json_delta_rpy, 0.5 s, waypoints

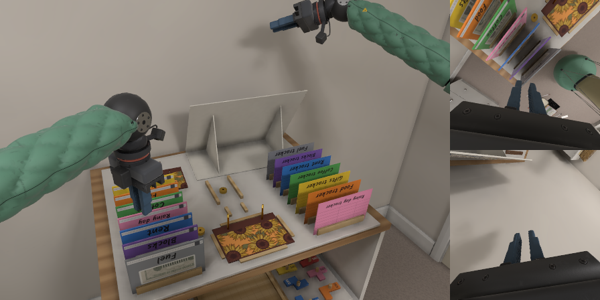R 1099 -217 493, 61 72 -33, -54 68 50, 16. L 727 286 233, 0 0 -100, -86 -51 0, 16. Base. Camera 151 320 702, 80 -31 -52, -37 -93 -1

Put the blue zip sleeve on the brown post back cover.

{"right": {"position": {"x": 4.9, "y": -78.0, "z": 80.0}, "rotation": {"roll": 38.2, "pitch": 0.9, "yaw": -20.9}}, "left": {"position": {"x": 58.2, "y": -34.3, "z": -55.2}, "rotation": {"roll": 0.1, "pitch": 0.0, "yaw": -30.2}}, "base": {"forward": 0.0, "left": -0.1, "turn_left": 0.0}}
